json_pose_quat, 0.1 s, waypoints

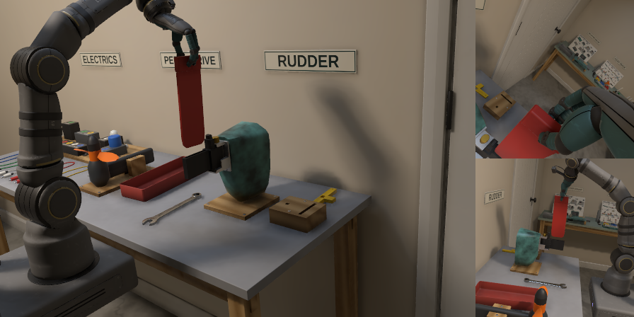R 402 -99 412, 10 0 -100, -1 -100 0, 11, tips 13 26 104, 19 49 105, 5 49 105. Base. Camera -325 -903 522, 70 65 -31, 66 -75 -9
{"arm": {"position": [0.402, -0.099, 0.412], "rotation": [0.001, -0.999, 0.003, -0.050], "gripper": 0.011, "thumb": [0.013, 0.026, 0.104], "index": [0.019, 0.049, 0.105], "middle": [0.005, 0.049, 0.105]}, "base": [0.000, 0.000, 0.000]}

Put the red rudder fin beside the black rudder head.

{"arm": {"position": [0.402, -0.099, 0.404], "rotation": [0.002, -0.999, 0.002, -0.050], "gripper": 0.000, "thumb": [0.013, 0.040, 0.099], "index": [0.018, 0.042, 0.102], "middle": [0.005, 0.044, 0.102]}}
